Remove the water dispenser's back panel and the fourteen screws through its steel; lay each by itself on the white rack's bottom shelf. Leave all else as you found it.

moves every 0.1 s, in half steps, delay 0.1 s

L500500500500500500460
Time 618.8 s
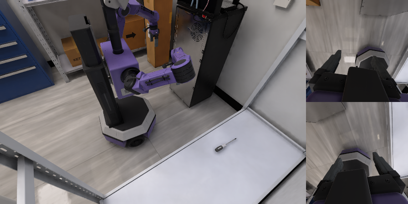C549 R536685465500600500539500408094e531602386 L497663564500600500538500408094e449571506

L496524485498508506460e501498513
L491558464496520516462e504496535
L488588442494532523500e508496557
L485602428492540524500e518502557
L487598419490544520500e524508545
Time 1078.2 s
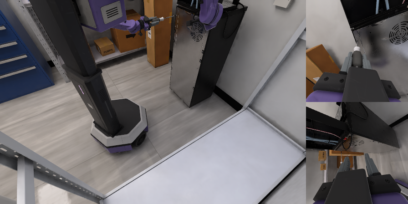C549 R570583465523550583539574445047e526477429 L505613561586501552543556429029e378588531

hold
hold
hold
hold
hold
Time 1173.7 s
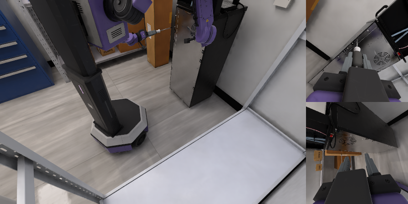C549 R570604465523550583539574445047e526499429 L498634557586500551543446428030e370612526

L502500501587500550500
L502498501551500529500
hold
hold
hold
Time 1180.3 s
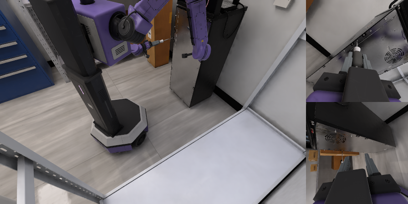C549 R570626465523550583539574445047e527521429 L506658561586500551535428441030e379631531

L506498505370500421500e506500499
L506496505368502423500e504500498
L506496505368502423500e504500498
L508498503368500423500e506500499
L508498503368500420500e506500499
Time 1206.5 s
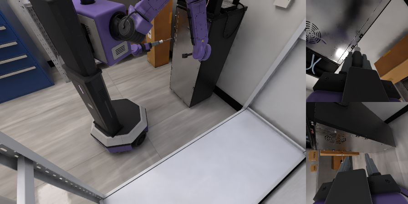C549 R570626465523550583539574445047e527521429 L504658560586500551452536580029e377632530

L500498500620500569500
L500498500620500569500e500500500
L500498500620500569500
L500498500622500570500e502500501
L500498500622500570500
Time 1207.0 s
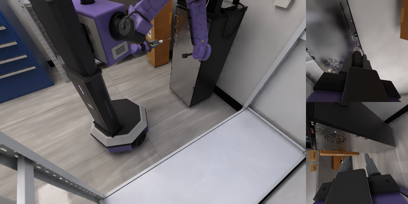C549 R570626465523550583539574445047e527521429 L504658560586500551457445572029e377632530

L500500500620500569500e501500498
L500500500620500569500
L500498500620500569500e500500500
L500498500622500570500
L500498500622500570500e500500500
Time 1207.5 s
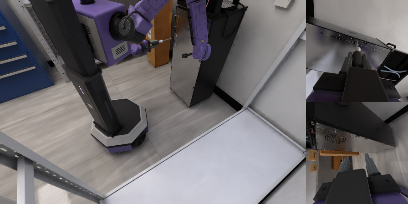C549 R570626465523550583539574445047e527521429 L504658560586500551499400502029e378631530

L500498500623500569500
L500498500621500568500e501500498
L500498500620500569500
L500498500620500569500e500500500
L500498500622500570500
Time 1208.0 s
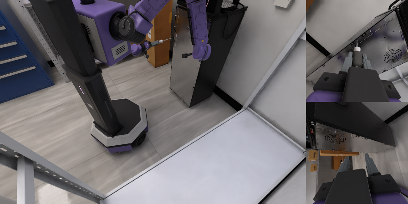C549 R570626465523550583539574445047e527521429 L504658560586500551541441431029e378631531

L500498500622500570500e500500503
L500498500622500570500
L500498500620500569500e500500500
L502498501617500567500
L504498501596500555500
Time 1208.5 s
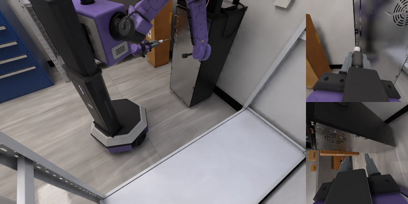C549 R570626465523550583539574445047e526521429 L504658560586500551548532419029e378631532

L508498503571500539500
L506498502541500522500e506500499
hold
L503498502
hold
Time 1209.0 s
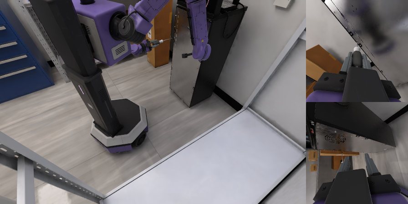C549 R570626465523550583539574445047e527521429 L505658561586500551533576444029e378631532

hold
L505498504461500475500
L506498505421500453500e504500498
L506498505389500432500e505502496
L506498505376502426500e504502495
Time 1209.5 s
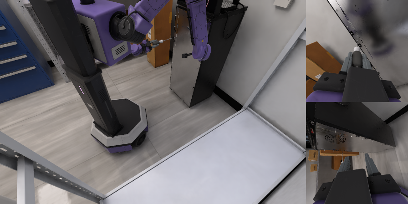C549 R570626465523550583539574445047e527521429 L505658561586500551539564434029e378631532

L506498505371500422500e504502498
L506498505368502423500e504500498
L506498505367500421500e504500498
L506498505367500421500e504500498
L506498505367500421500e506500499
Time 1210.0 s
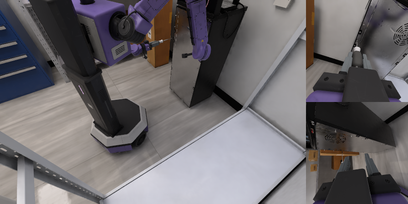C549 R570626465523550583539574445047e527521429 L505658561586500551549471418029e378631531

L506498505368500423500e503500500
L506498505370500421500e504500501
L506500505368500420500e506500499
L506498505368500420500e504500498
L506498505367500421500e504500498
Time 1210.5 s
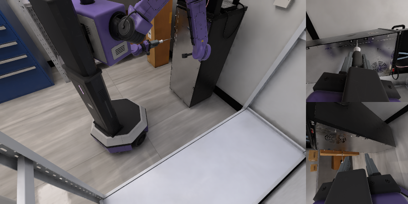C549 R570626465523550583539574445047e527521429 L504658561586500551513403479029e378631530

L508498503367500421500e504500498
L508498503368500423500e504502498
L508498503370500421500e504502498
L506498505370500421500e503500500
L506498505367500421500e504500501
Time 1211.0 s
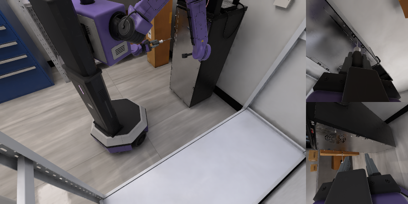C549 R570626465523550583539574445047e527521429 L504658560586500551464429561029e378632530

L506498505367502421500e504498501
L506498505367502421500e506500499
L506498505367500421500e506500499
L508498503368500423500e506500499
L506498502376500426500e504500501
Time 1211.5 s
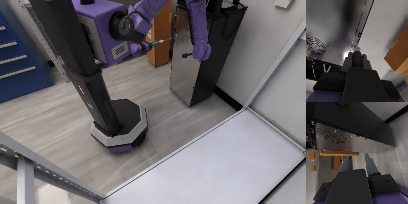C549 R570626465523550583539574445047e527521429 L504658561586500551451524583030e378632530

L502498501416500449500
L498498499460500476500
L497498498502500501500
L498498499530500517500
L498498499561500534500e498500499
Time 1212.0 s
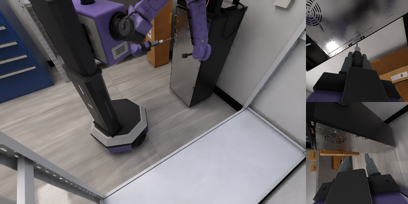C549 R570626465523550583539574445047e526521429 L504658560586500551465574558029e377632530

L500498500587500550500
L498498499606502562500e498500499
L500498500615500566500
L500500500620500569500e500500500
L500500500622500570500
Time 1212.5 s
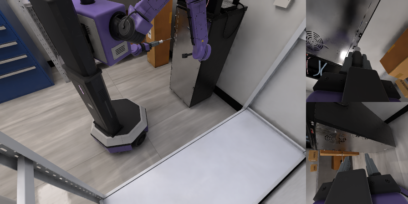C549 R570626465523550583539574445047e527521429 L504658560586500551450518585029e377632530

L500498500622500570500e500500500
L500498500620500569500
L500498500620500569500e500500500
L500498500620500569500
L500498500620500569500e500500500
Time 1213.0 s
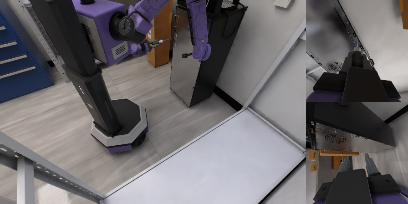C549 R570626465523550583539574445047e527521429 L504658560586500551464430561029e377632530

L500498500620500569500
L500498500622500570500e500500500
L500498500622500570500
L500498500622500570500e502500501
L500498500620500569500
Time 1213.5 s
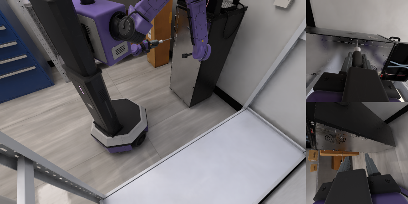C549 R570626465523550583539574445047e526521429 L504658560586500551509401486029e377631530

L500498500621500568500e500500500
L500500500620500569500
L500498500622500570500e500500500
L500498500622500570500
L500498500622500570500e502498501
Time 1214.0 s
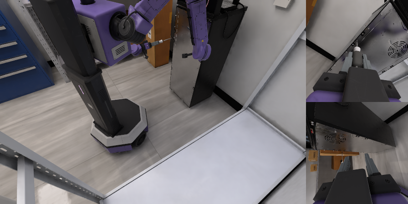C549 R570626465523550583539574445047e526521429 L504658560586500551546457423029e377631531

L500498500620500569500
L500498500620500569500e500500500
L503498500617500567500
L504498501596500555500
L508498503571500539500
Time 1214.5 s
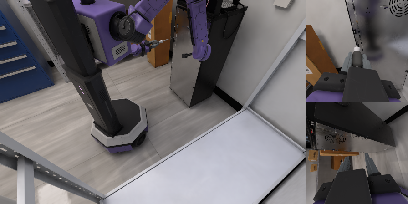C549 R570626465523550583539574445047e527521429 L504658560586500551545549425029e377631532

L506498502541500522500e506500499
hold
L503498502
hold
hold
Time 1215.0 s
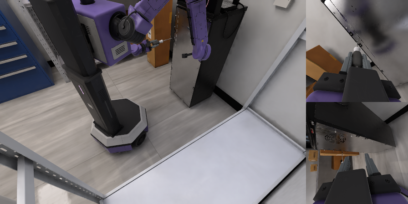C549 R570626465523550583539574445047e526521429 L504658560586500551533577445029e378631532

L505498504461502475500
L506498505421502453500e504500498
L506498505389502435500e504502498
L506498505376500426500e504502495
L506498505370500424500e504502498
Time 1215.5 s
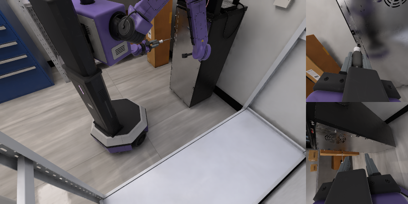C549 R570626465523550583539574445047e527521429 L504658561586500551544549425029e378631531

L506498505368500423500e504500498
L506498505367502421500e503500500
L506498505368500420500e504500498
L506498505368500420500e503500500
L506498505367500421500e503500500
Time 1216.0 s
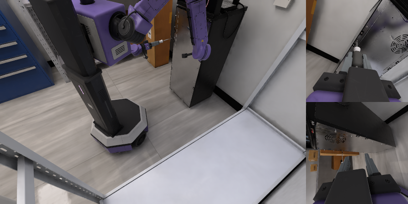C549 R570626465523550583539574445047e526521429 L504658560586500551545452425029e378631531

L506498505367502421500e503500500
L506498505370502421500e504500498
L506498505370500421500e506500499
L508498503368500423500e506500499
L506498505367500421500e504500501
